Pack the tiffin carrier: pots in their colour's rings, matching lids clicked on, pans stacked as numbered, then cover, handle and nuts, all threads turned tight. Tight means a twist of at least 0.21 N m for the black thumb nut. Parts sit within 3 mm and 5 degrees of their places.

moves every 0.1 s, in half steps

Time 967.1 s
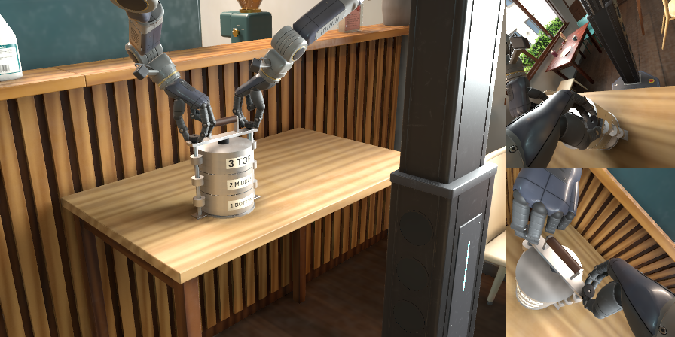C520 R496592586500600500421500561020t512530623i523564624m506564624r491540558l479540552e577503606 L462592559500600500402500522018t519470624i523435625m505438623r490459557l479460552e448502503

R501496502501526502500 L503500497500540500500t498470488m501510496r499499499l500499499
R500496500503526501500t508529488 L502500495500540500500
R500496500502524499500t509529488r500502499l500501499 L501498493500536500500t494470487i498517494r500499499
R500496500500518500500 L501500493498530501500
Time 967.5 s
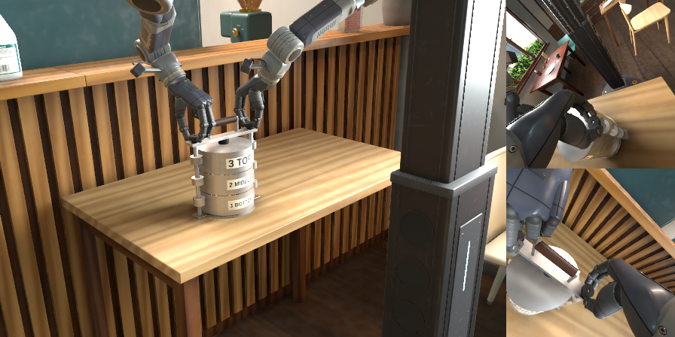C520 R496592587500600500431500573019t511530623i523564624m506563624r490541556l478541551e575507604 L462592559501600500410500544018t522470624i523435625m505438624r490458556l478459551e453503510

R500496500500512500500 L501500493500520500500
Lt492470487i499515495r499499500l500499500
Rt511529488m499488495r500501500
Lt491470487
hold
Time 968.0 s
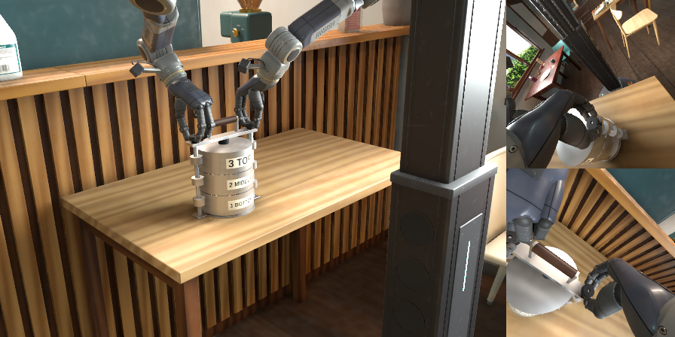C520 R496592586500600500435500576018t510530623i523564624m506563624r490543556l478542551e575508604 L462592559500600500414500551017t521469624i524437624m505437624r490457556l478458551e455503512

Rt506516495i499494498m500494498 Lt495485495i498507498m500506498
Rt499500500i500499500m501500500 L504498498500502500500t501500500i499500500m500501500
Rt500499500i500501500m500502500 Lt500501500i500498500m500499500
Rt500498500i500503500m500503500 Lt500502500i500497500m500497500
R501498497t501498500i500504500m500504500r500499500 Lt499503500i500497500m500496500
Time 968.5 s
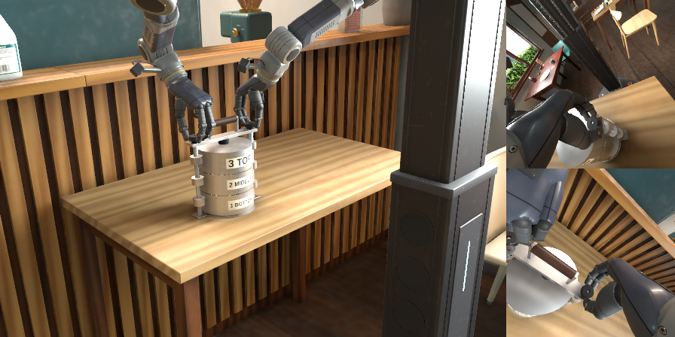C520 R496592587500600500435500576023t510527624i524565624m506564624r490543556l478542550e575508604 L462592559501600500415501552021t523471624i524435625m505436624r489457556l478458551e455503512

Rm500503500 Li500497500
Ri500499500 Lt499502500i500499500m500499500
Lt498502500r500501501l500501501
R501500497500496500500 L500498496500494500500t496502500i500499500m501499500r501502503l501502503
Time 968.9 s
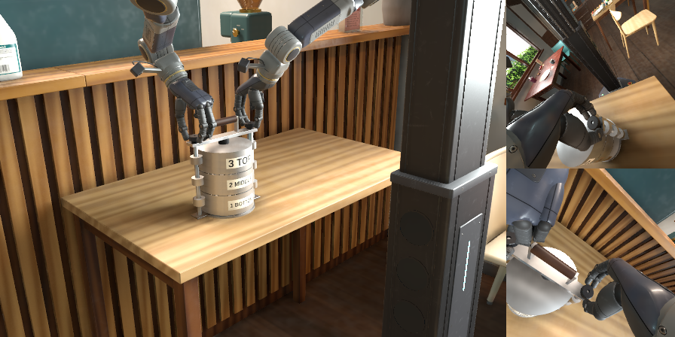C520 R496592587500600500435500576027t510526624i524567624m506568624r490542556l478542550e575508604 L462592559501600500414501552027t521475624i524432625m505433624r490458557l478458551e455503512

R501500497500490500500e502488504 L500498496500484500500t495502500m501498500r501503504l501502506
R501498497500482500500e502480506 L501498497501472502500m501498501r500501506l500501504
R502498495500472500500t501498500r500500502l500499501 L501498497501458502500t497501501i500499501l500500502
R502500495500468500500t503498500i500502501m500501501r500499504l501497503 L501498497500450500500r500500503l500500502
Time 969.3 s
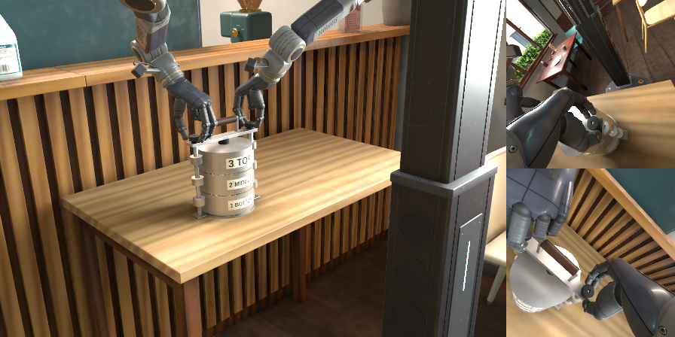C520 R496592586500600500425500567027t511525624i524566624m506568624r490542556l478542551e576505605 L462592559500600500406500533030t516476624i524431625m506430625r490460562l478460556e450502507

R501500497500468500500i500503501m500502501l501498505 L501500497500448500500t499500500r500500503
R502498499500472500500 L501500497500454500500r500500504
R502498499500478500500t502499500r500500502l500499503 L502500499500466500500l501500501e483492474
R502500499500486500500i500501500r500500502l500500502 L502500499500480500500r500499502
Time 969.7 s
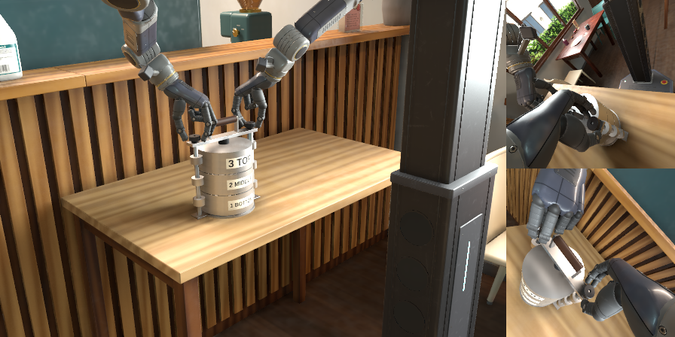C520 R496592586500600500412500548031t514524624i524569625m506569625r490541561l479539556e578500606 L462592559500600500400500499031t516476624i524430626m506430625r490460567l479460558e444501499

Rl500500502 L502500499500492500500
Rr500500502 Ll500501501
Rl500500502
R501498497r500500502
Rt500507500i500492500m500492500r500499503l500500502 Lt500492500i500506500m500508500
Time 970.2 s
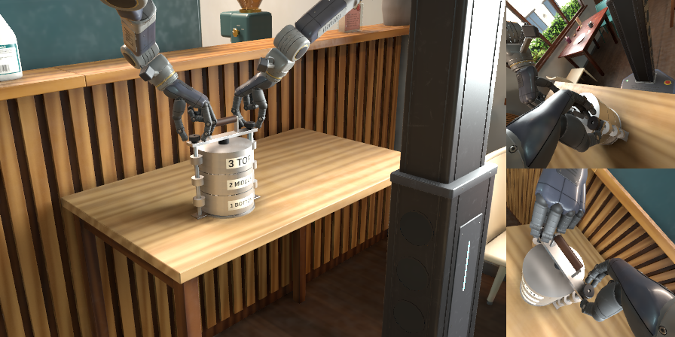C520 R496592586500600500412500547031t515523624i524570625m506569625r490541564l478539559e578500606 L462592559501600500400501497030t515476624i524430626m506431625r490460567l478461559e444500498

Rt500510500i500489500m500489500 Lt500489500m500511500r500500499
Rt500510501i500493500m500495500 Li500507500m500505500
Rt501503499i499498499m500498498 L503500497t500500499i500502499
Rt502516495i498493497m500493496r500500498l501500498 Lt501487496i499507498m499507497r500500499l501500499
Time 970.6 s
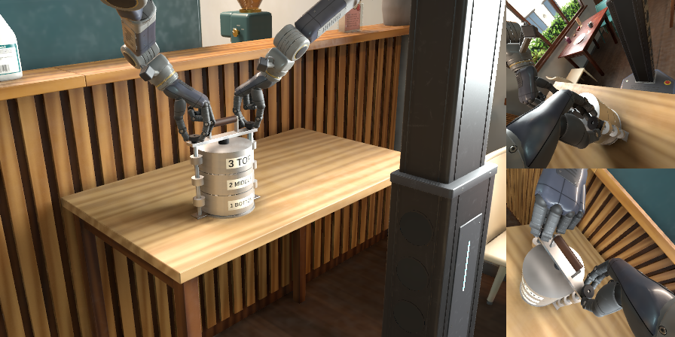C520 R496592586500600500412500547022t515528625i524565626m506565626r490540566l478539560e578500606 L462592559501600500400501497022t515473625i524436626m506436626r490460566l478461559e444500498

Rt504527488i498486494m500486493r500500497 Lt502474491i498513496m499513494r500500497l501499498
Rt504530487i498484494m499484493l501501497 Lt504465486i497517494m499517492l501500497
Rt504531487i497482494m499483493r500500497 Lr500500497l501500497
Rt504530488r500500497l501500498 Lt503473490i497513496m500513495r500500497l500500498
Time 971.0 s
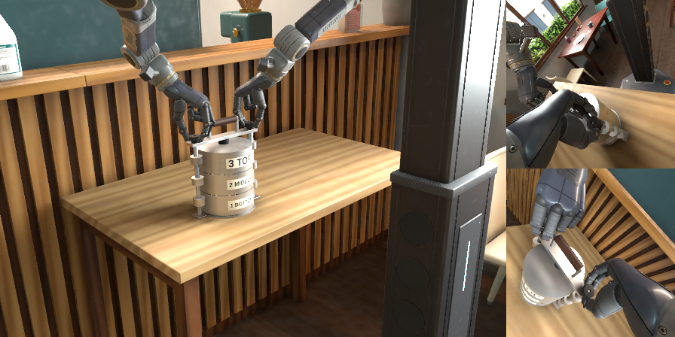C520 R496592586500600500412500547019t515530624i524564625m506564625r491540562l479540556e578500606 L462592559501600500400501497018t515471624i524437625m506437625r490460563l479461556e444500498

Rl500500498 Lt502476491i498512496m500512495r500500497l500500498
R502498499500504500500r500500497l500500498 L503500497500504500500t503472489i498513495m500514494r500500497l500500498
R502498499500512500500e493504499 L503500497500512500500t503469488i498515495m499515493r500500497l500499498
R503498497500522500500t504531487r499500497l500501498 L501500497501522502500t504466485i497516494m499517492l500499498
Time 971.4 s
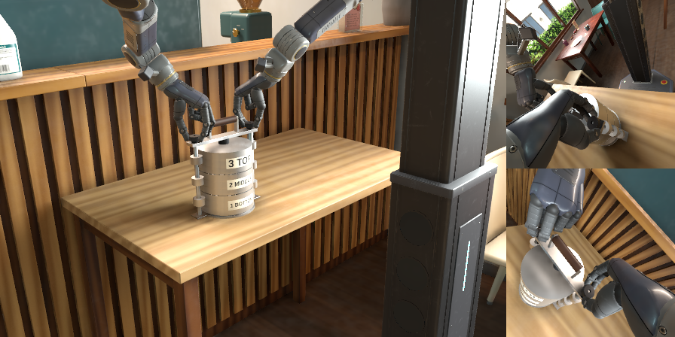C520 R496592586500600500415500553019t514530624i523563625m506564625r491540559l479540554e578500606 L462592559500600500400500503018t516471624i525437625m505438625r490460559l479460553e444500499

R504498498500532500500 L501500497501532502500r500499498l500499498
R502498499500538500500e484530492 L503500497500536500500t503467486i497517494r500499498
R502498499502540499500t508531487i498484494r500501499l500501498 L503500497500538500500t501467486m501515493l500499499
R504498500502542499500 L500500496500540500500
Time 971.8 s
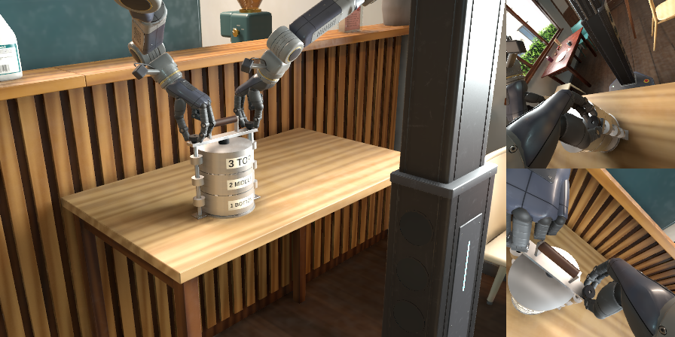C520 R496592586500600500432500574018t509530623i525562625m506565626r490541557l478541552e575507604 L462592559501600500405500530017t521470624i524436626m505439625r490459557l478459551e449502505

R504498500500540500500t512531487m499482492r500502499e478526488 L500500496498540501500t497467486r499499499l500499499
R502498499500536500500 L500500494498536501500
R499498498502528499500 L499500492501528502500t492467486i497519493m500512494r500499499
R499498498502518499500t514531487i496484494m499485493r500501499 L499498492501520502500
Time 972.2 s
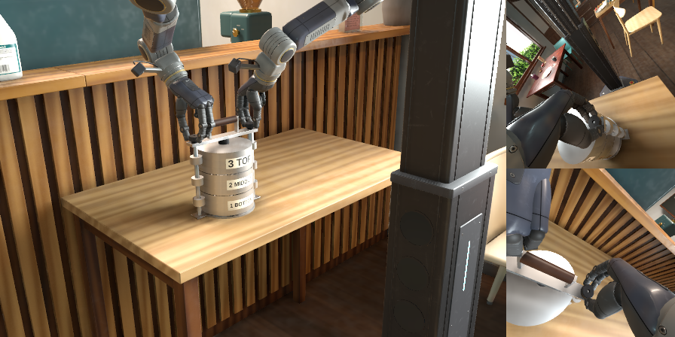C520 R496592586500600500452500587017t508530623i525562625m506562625r490542556l478542551e571512602 L463592559500600500414500551016t525470624i525436626m506441624r490458556l478458551e454503512

Lt489468486m500510495r500499500
Lt488468486i496518493
Rt516532486m500486493
Lt487469487i496517494m500510496
Rt509517495i497492497m500493497 Lt495484495i498509497m500505498
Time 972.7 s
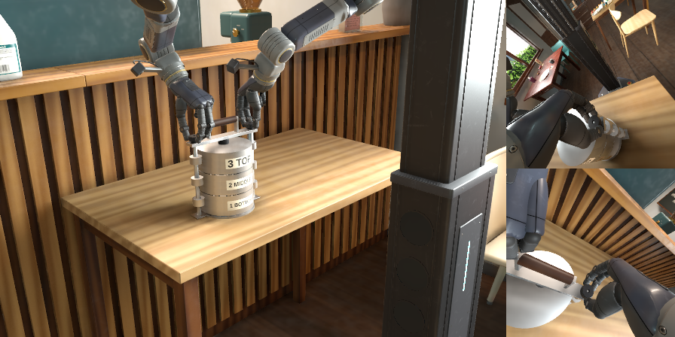C520 R496592586500600500453500588017t509530623i526562625m506561624r490543556l478542551e571513602 L462592559500600500415500552017t523471624i525436626m506441625r490457556l478458551e455503512

Rt499500500i500499500m499500500 Lt501500500i501500500m500501500
Rt499499500i500501500m499502500 Lt501501500i501499500m500499500
Rt500498500i500502500m500503500 Lt500502500i500498500m500497500
Rt500498500i500504500m500504500 Lt499503500i500497500m500496500
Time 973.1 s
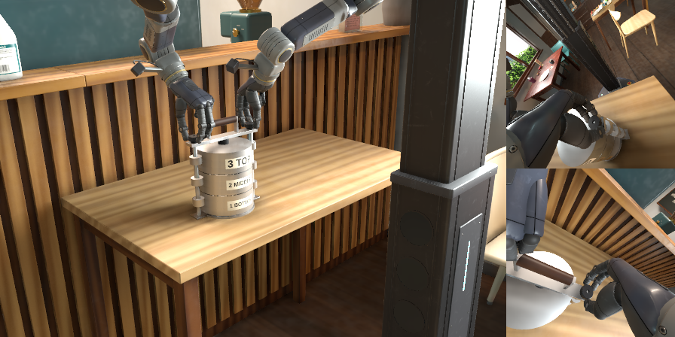C520 R496592586500600500453500588022t508527624i526564625m505563624r490543556l478542551e571513602 L463592559500600500415500553021t525473624i526434626m505439625r490457556l478458551e455503512

Rt502493500i500508500m500508501r500499502l500499501 Lt496507500i500493500m501490500r500501502l500501501
Rt505493500i499507500m501508500r500497503l501497503 Lt493507500i499494500m501488500r500501504l501502505
Rt505496500i498505500m501506500r500498506l501498505 Lt493504500m501492500l500501504
Rr500499504l500499503 Lt495501500r500501506l501502504
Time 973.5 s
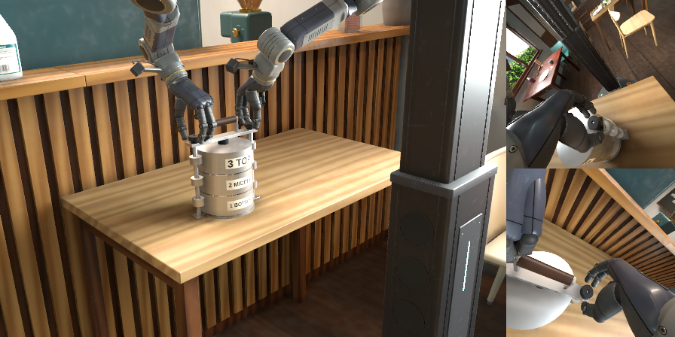C520 R496592586500600501453500588035t512521624i525571625m505571625r490540558l479539553e571513602 L462592559500600500415500553036t520479624i525428626m506428625r490458559l478460554e455503512

Rt502501501r500500503l500500502 Lt497499500l501501504
R501488497r500500502l500500502 L501490497t498499500r500501505l501501504
R501470497r500500502e500482506 L501472497r500500502
R506444500t501500500r500500502e507468512 L498450496r500500502
